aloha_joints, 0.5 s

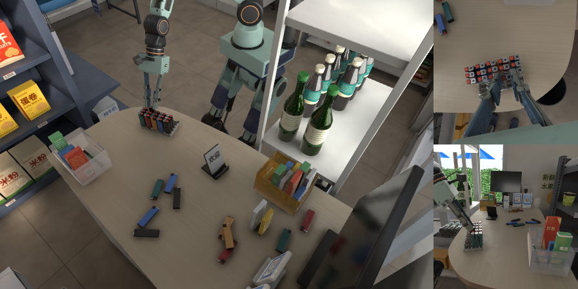R joints 47 33 46 120 -26 15 -15, 548 -8 105, 40 21 -89, 46 -89 0, 20. Torso joints 384. Base. Camera 923 775 866, -43 -47 -77, -74 67 0
[0.828, 0.574, 0.800, 2.094, -0.445, 0.265, -0.263, 0.15, 0.384, 0.000, 0.000, 0.000]

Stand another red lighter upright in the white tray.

[0.727, 0.582, 0.740, 2.018, -0.450, 0.370, -0.216, 0.08, 0.384, 0.000, 0.000, 0.000]
